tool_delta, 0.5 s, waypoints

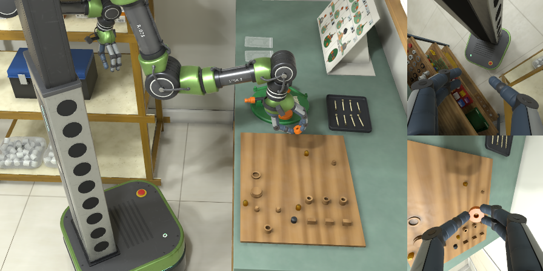R 278 1098 1180, 54 84 -2, 84 -54 6, 18, tips 0 -18 145, 12 17 146, -12 17 146. L -360 1157 1590, 10 92 -39, -63 36 69, 49, tips 0 34 146, 12 -32 146, -12 -33 147. Base. Camera 2118, -1 69 72, 100 1 0

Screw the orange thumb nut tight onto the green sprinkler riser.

R559509490514519408486t500510497i500492498m500493498 L500500500501500501501t500500500i500500500m500499500 B500500500
